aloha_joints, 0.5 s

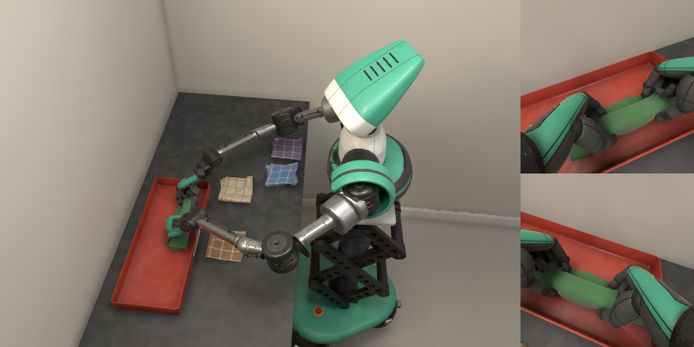R joints 65 9 -64 62 45 -54 57, 632 67 873, -9 41 -91, 100 0 -10, 18, tips 13 24 125, 14 69 125, 6 45 62, -10 43 56, -22 42 51. L joints 80 44 -90 75 82 -39 41, 629 169 876, -10 -41 -91, -99 0 10, 17, tips 13 -25 125, 14 -68 125, 6 -45 63, -10 -43 56, -22 -42 51. Torso joints 279. Base. Camera 229 1108 2229, 8 -67 -74, -99 -12 0
[1.391, 0.775, -1.576, 1.313, 1.431, -0.673, 0.719, 0.17, 0.013, -0.025, 0.125, 0.014, -0.068, 0.125, 0.006, -0.045, 0.063, -0.010, -0.043, 0.056, -0.022, -0.042, 0.051, 1.130, 0.163, -1.123, 1.076, 0.777, -0.945, 1.002, 0.18, 0.013, 0.024, 0.125, 0.014, 0.069, 0.125, 0.006, 0.045, 0.062, -0.010, 0.043, 0.056, -0.022, 0.042, 0.051, 0.279, 0.000, 0.000, 0.000]

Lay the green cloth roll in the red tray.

[1.388, 0.798, -1.579, 1.350, 1.431, -0.702, 0.734, 0.02, 0.018, -0.059, 0.113, 0.020, -0.038, 0.114, 0.006, -0.045, 0.063, -0.010, -0.043, 0.056, -0.021, -0.042, 0.052, 1.117, 0.181, -1.120, 1.124, 0.785, -0.989, 1.022, 0.03, 0.019, 0.063, 0.109, 0.021, 0.033, 0.109, 0.006, 0.045, 0.063, -0.011, 0.042, 0.056, -0.021, 0.042, 0.051, 0.279, 0.000, 0.000, 0.000]
